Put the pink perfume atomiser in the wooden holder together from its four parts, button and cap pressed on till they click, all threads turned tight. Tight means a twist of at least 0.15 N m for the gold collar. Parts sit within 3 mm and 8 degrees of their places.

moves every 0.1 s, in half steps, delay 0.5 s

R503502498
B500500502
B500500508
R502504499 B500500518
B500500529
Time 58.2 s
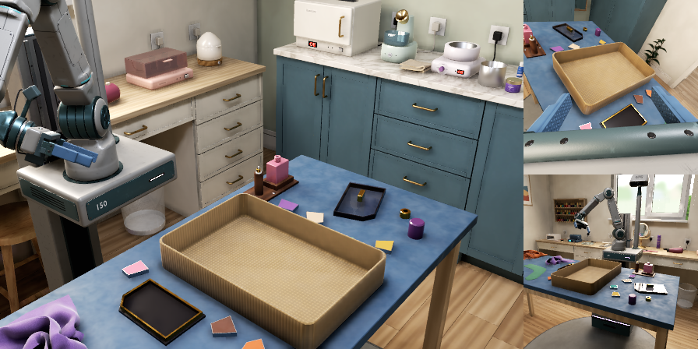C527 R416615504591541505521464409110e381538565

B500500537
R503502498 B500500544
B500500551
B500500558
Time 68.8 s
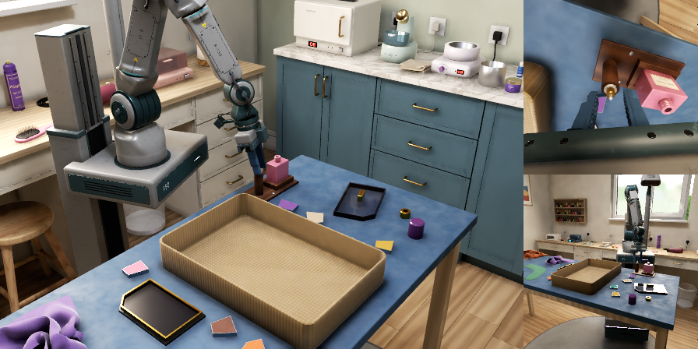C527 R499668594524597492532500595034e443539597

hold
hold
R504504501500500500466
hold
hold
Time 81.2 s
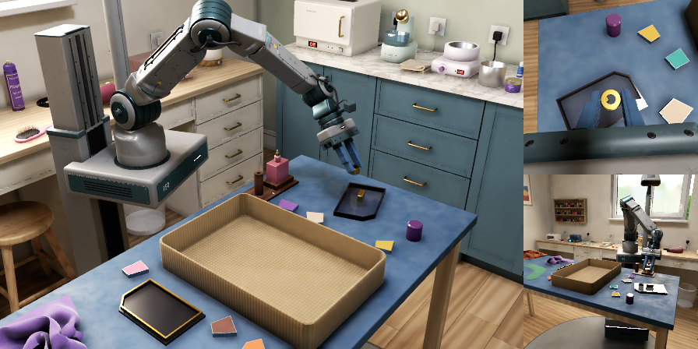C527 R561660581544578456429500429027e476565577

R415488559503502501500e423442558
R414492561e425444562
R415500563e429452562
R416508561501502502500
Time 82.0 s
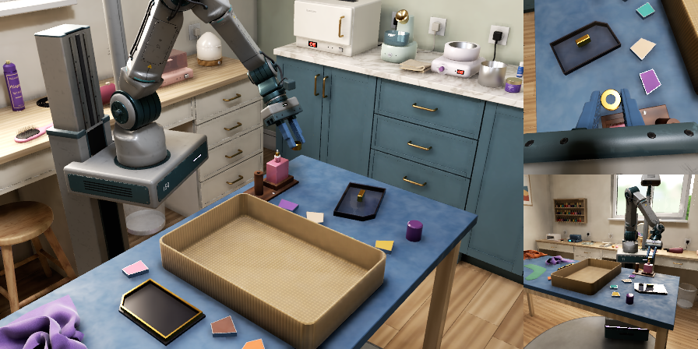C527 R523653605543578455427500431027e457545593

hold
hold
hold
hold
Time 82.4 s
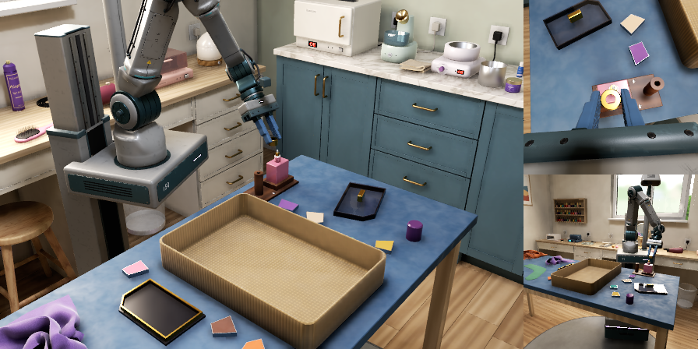C527 R508656615542579454427500432027e451542601

R503502503
hold
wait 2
R514506486
R526510471
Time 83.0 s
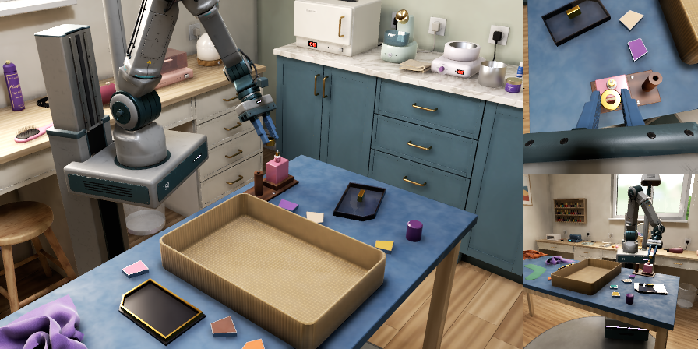C527 R507656616542579455427500432027e451541602

R531516467
R525520474
R515524484
R508528493
R504528501
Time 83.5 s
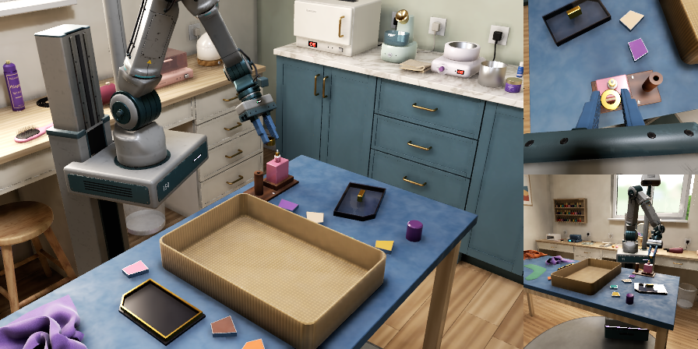C527 R508656615542579455427500432027e451542602

R503524501
R502520499
R502520499
hold
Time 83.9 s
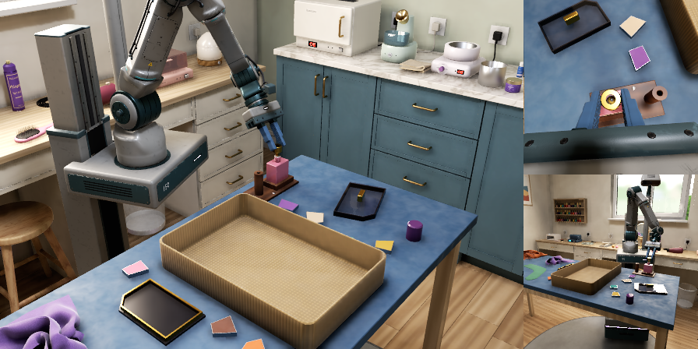C527 R512659610542579455426500432027e456544598

R503514501
hold
hold
R503514501503500501513
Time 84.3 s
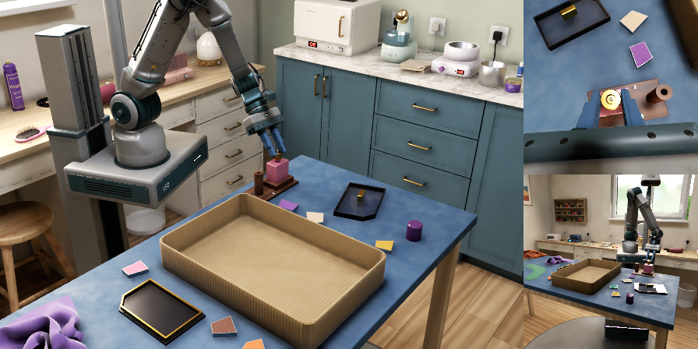C527 R512664610542579455427500432027e461547596

hold
hold
hold
R502500499504498505500
R504498499510494511500e449472501
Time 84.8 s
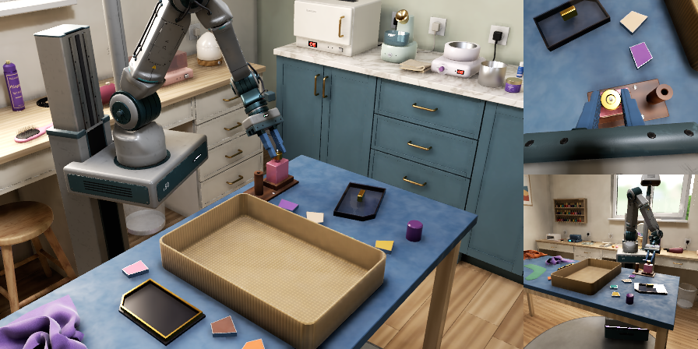C527 R512664610542578454426500432027e462547596

R502498499520484520500
R503504501526472529500
R503506503528458535500e435480466
R504506505526448535500e451502429
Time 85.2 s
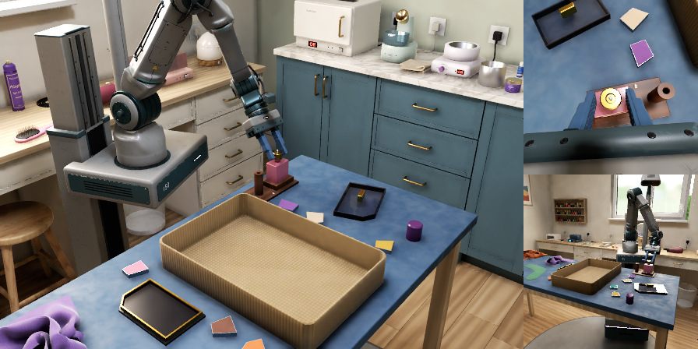C527 R512665610542579455426500432040e463548596

R503506501521440535500e469530392
R503506501516424537500
R501506502509410537500
R501504502503406531500
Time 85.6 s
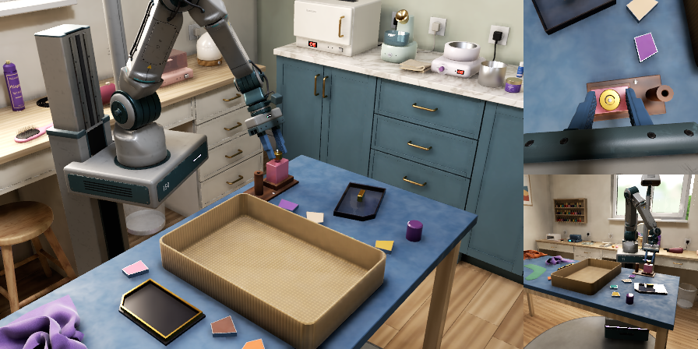C527 R512665610534589469435499424040e456546591

R502504499499410522500e507546449
R502504499498422511500
R502504499499438504500
R503502501500464500500
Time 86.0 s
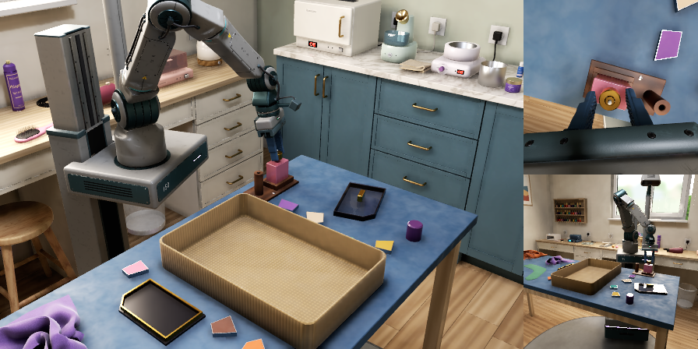C527 R512666610516598495473499404040e454555568

R504502501500486500500
hold
hold
hold
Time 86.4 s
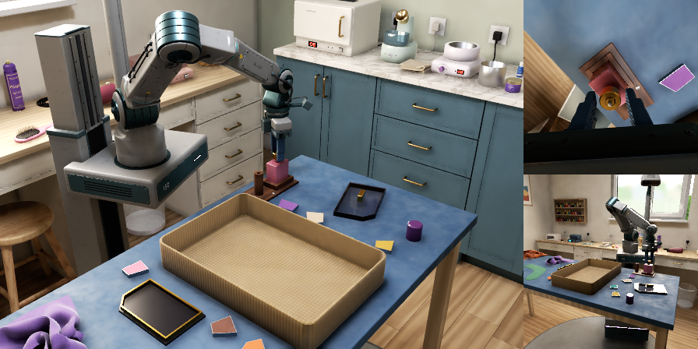C527 R512666611501600500536500407040e460569555

hold
R503502497
hold
hold
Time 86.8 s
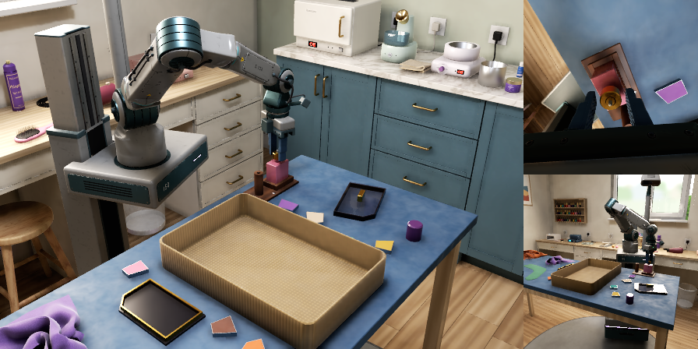C527 R512666611500600500551500414040e460571553

hold
R502502499500500500460
hold
hold
R504502501
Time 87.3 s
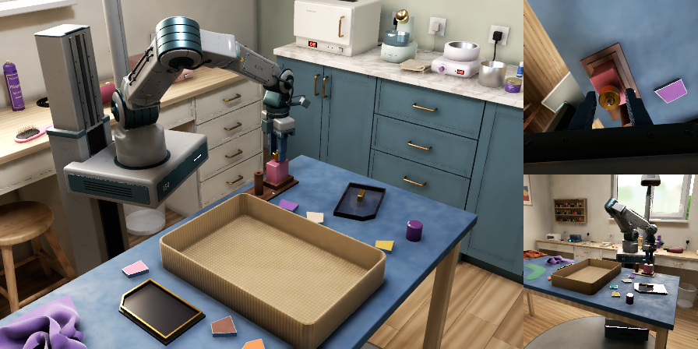C527 R512666610500600500551500414040e460571553

R504504501500508500500
R505506502500546500500
R505508502500588500500
R505508502500610500500
R505508502502614499500
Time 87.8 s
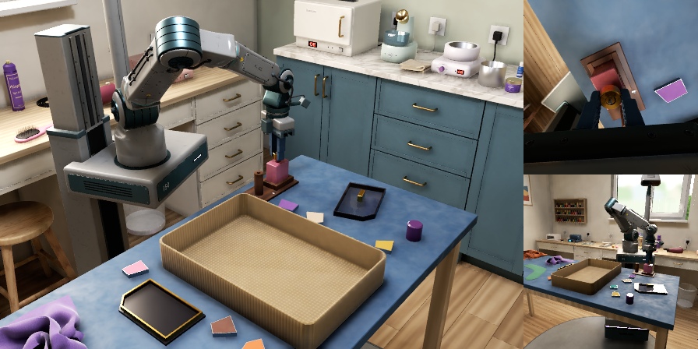C527 R511666610500600500551500414027e460570553

R506508500502614499500
R506508500500616500500
R504506499500616500500e473448559
R504506499500616500500
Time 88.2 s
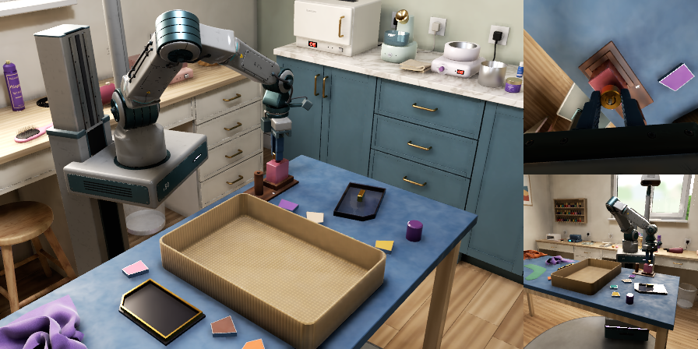C527 R511666611500600500531500405027e460567557

R504506499500616500500
R504506499500616500500
R504506499500614500500
R503506497500614500500
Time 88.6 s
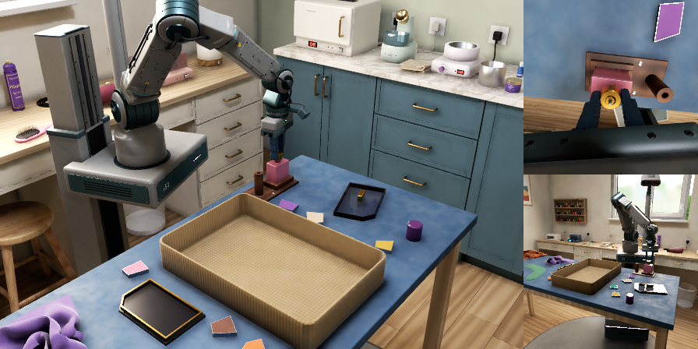C527 R511666611500600500452500413027e459558568

R503506497500616500500
R501506497500616500500
R501506497500614500500
R502508499500614500500
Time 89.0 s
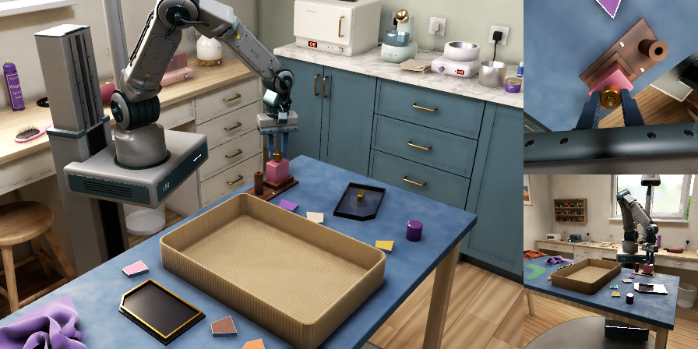C527 R512666611500600500403500477027e458552578

R502508499500616500500
R500508500500616500500e473478544
R500508500500614500500
R499508498501614502500
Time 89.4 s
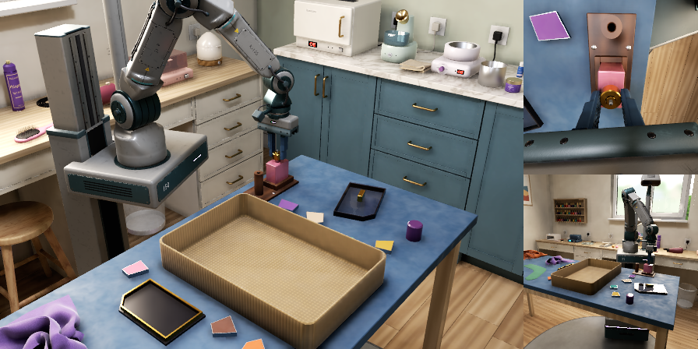C527 R512666611500600500424500565027e458548587

R500508500501614502500
R500506500501614502500
R500506500500616500500
R500506500500616500500
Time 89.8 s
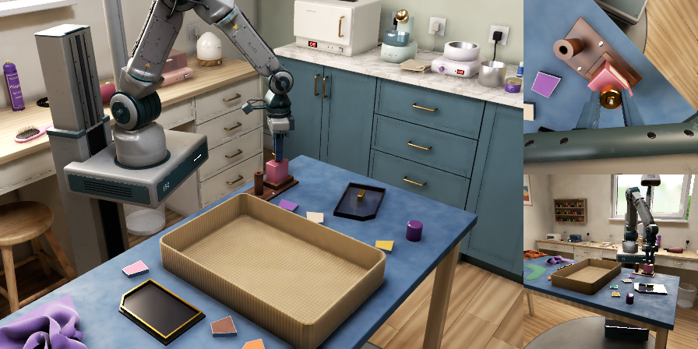C527 R512666611501600500497500600027e458546595

R501506502501614502500
R503506501499614503500
R503506501499614503500
R503506501500614500500e471486526
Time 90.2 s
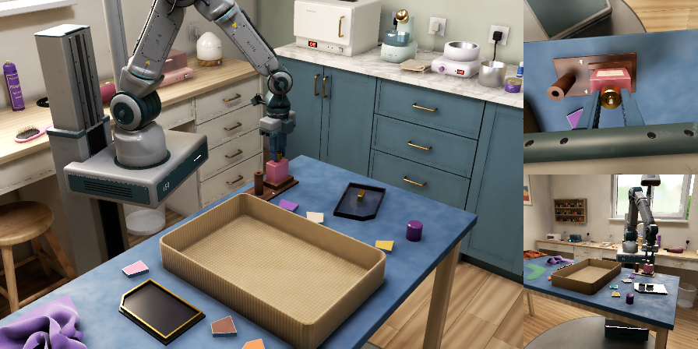C527 R512666611501600500571499570027e458545601

R503506501500614500500
R503506501500614500500
R503506501498614501500
R502506499500608500500
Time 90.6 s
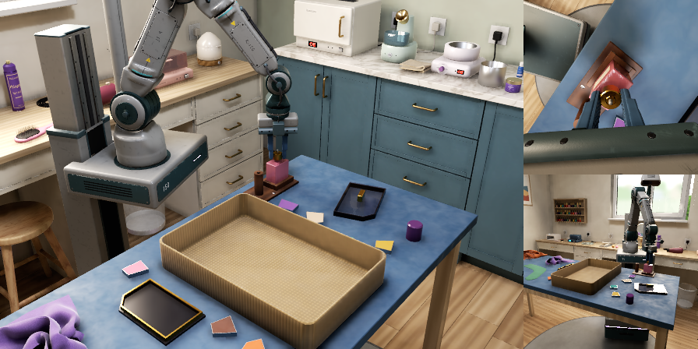C527 R512666611500600500600500494027e458544607

R504506499500568500500
R504506499500526500500
hold
hold
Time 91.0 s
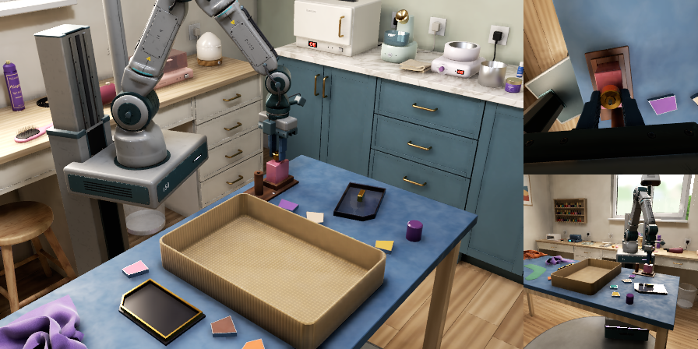C527 R512666611500600500571500429027e458544611

R504506499498500501512
hold
hold
hold
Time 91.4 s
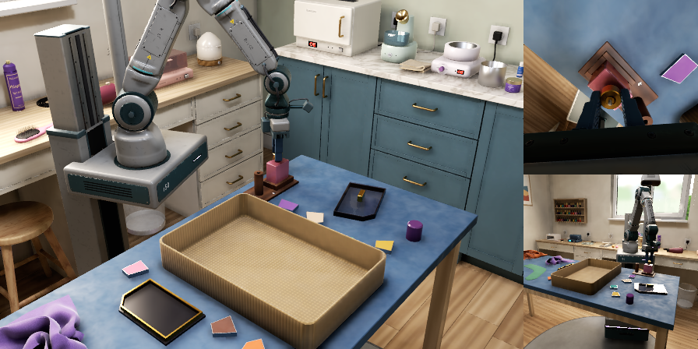C527 R512666611500600500517500401027e459544615

R503502501500492500500
R503500501501454502500
R502500499501412502500
R503500497502390499500
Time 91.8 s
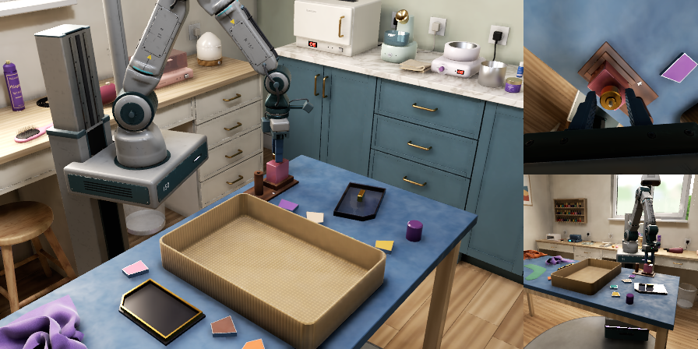C527 R512667611500600500516500401039e459544615

R504502499502386499500
R502504499501386502500
R502504499501386502500e469486479
R504502499500386500500
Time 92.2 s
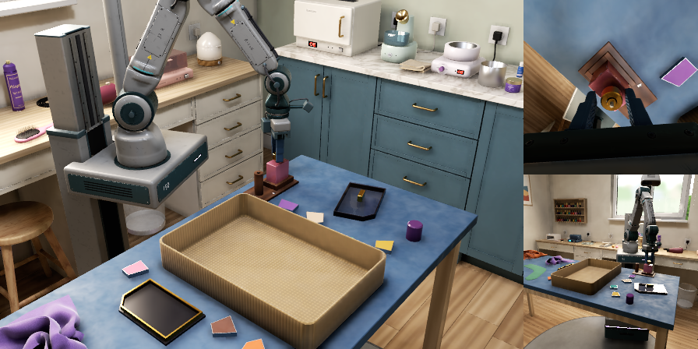C527 R512667611500600500529500404039e459544614

R504502499500388500500
R503504501500388500500
R503504501501386502500
R502502499501386502500
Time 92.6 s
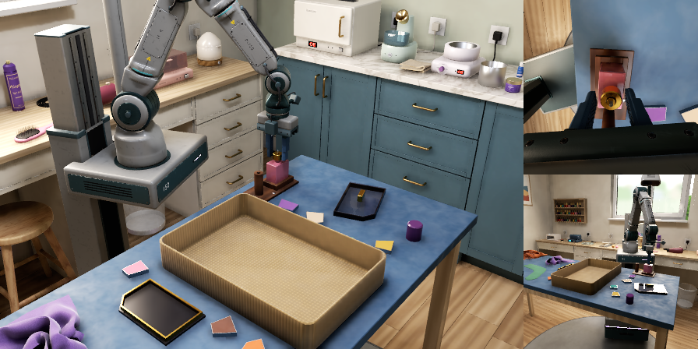C527 R512666611500600500589500455039e458544609

R504502499500388500500
R504502499502388499500e469488479
R502502499501386502500
R504502499501386502500
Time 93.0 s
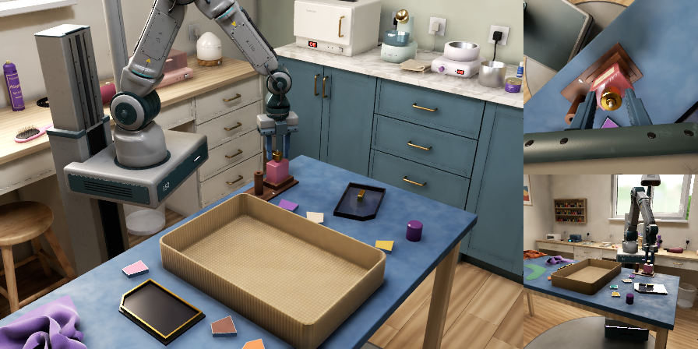C527 R512666611500600500597500526039e458544604

R503504501500386500500
R503504501502388499500
R504502499500388500500e470492477
R504502499500386500500
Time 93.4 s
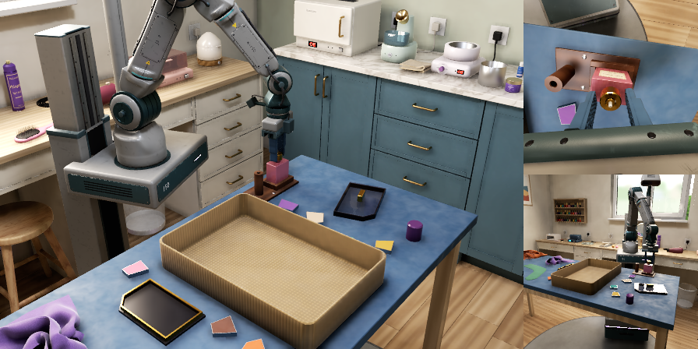C527 R512666611501600500537500593039e458545598

R504504499500386500500
R503502501500388500500
R503502501500388500500
R504502501500386500500
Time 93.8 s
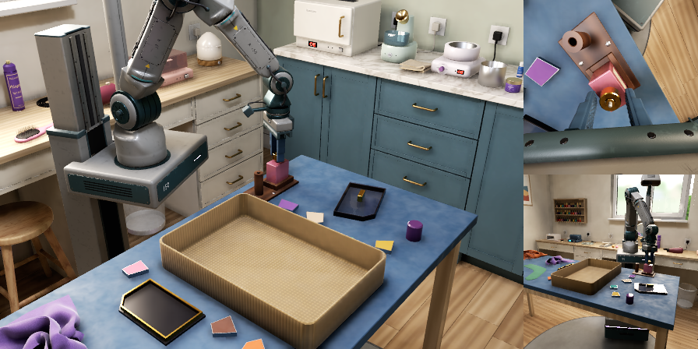C527 R512666611500600500466500594039e458547592

R504504499501386502500e477506461
R504504499501388502500
R504502499502388499500
R504502501502388499500
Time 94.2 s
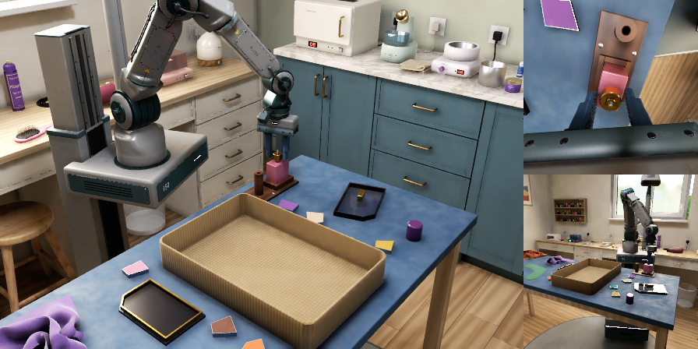C527 R512666611500600500408501538039e458550583

R503504501500386500500
R504504501500386500500
R504502501502388499500e483524453
R504502501502388499500
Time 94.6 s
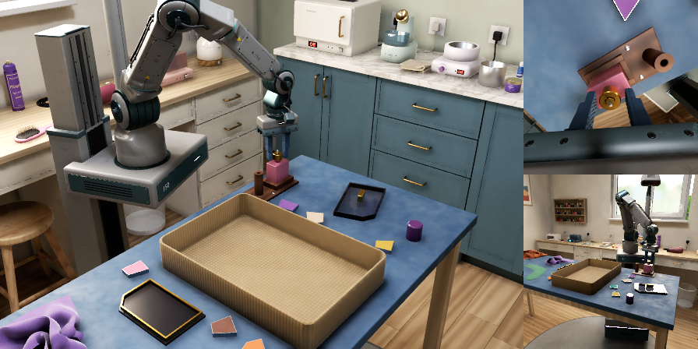C527 R512666611500600500414500449039e459555573

R504502499500394500500
R504502499500432500500
R504502501500474500500
hold
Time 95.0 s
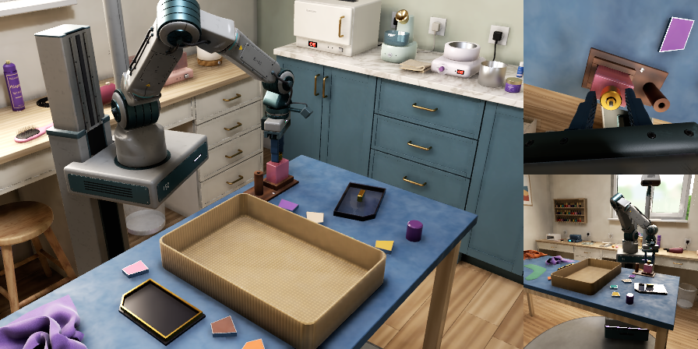C527 R511666611500600500480500402039e459562563

hold
R502504499500502500461
hold
R503502501
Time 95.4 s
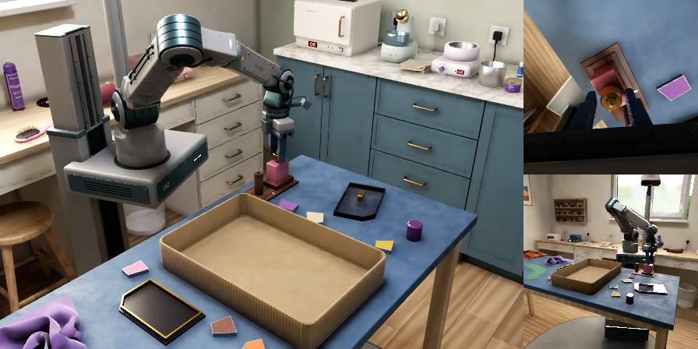C527 R512666611500600500547500412039e460570554

hold
R504502501502508499500
R504504501502546499500
R504504499500588500500
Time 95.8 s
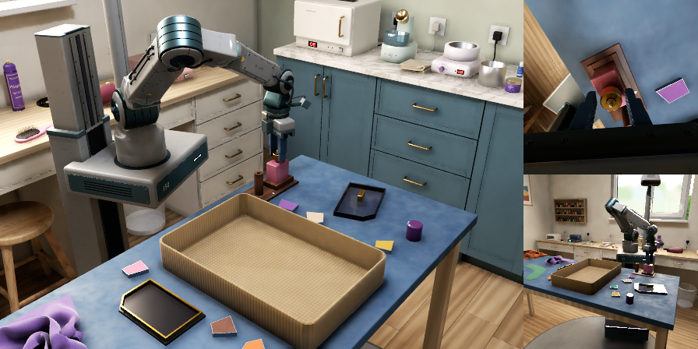C527 R512666611500600500549500413031e461570554

R502504499500610500500
R502504499500614500500
R502504499500614500500
R502504499500614500500e470446558
